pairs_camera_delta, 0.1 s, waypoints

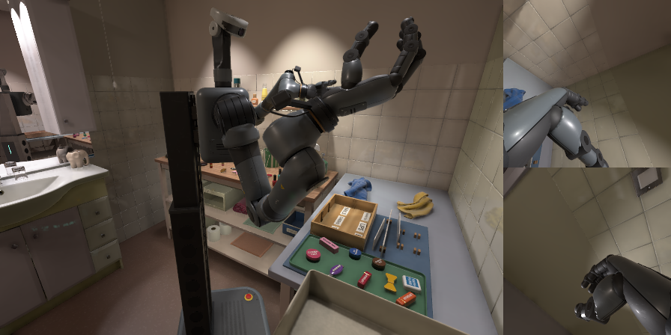R 206 -202 340, 32 -95 -4, 84 30 -45, 29, tips 17 21 124, 25 66 125, 6 67 125, -14 67 121. L 366 -334 943, 70 9 -71, -71 -8 -70, 96, tips 17 13 122, 29 -106 123, 6 -107 125, -18 -107 121. Base. Camera 552, -1 -95 -32

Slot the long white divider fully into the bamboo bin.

R: position x=+36 y=-4 z=-13 rotation rx=+19.4 ry=-14.5 rz=-14.2 grip=-12 thumb thumb_x=+0 thumb_y=+11 thumb_z=-2 index index_x=-1 index_y=-8 index_z=-2 middle middle_x=+0 middle_y=-6 middle_z=-1 ring ring_x=+0 ring_y=-4 ring_z=+0 | L: position x=-1 y=+0 z=+0 | base forward=+0 left=+0 turn_left=+0.0
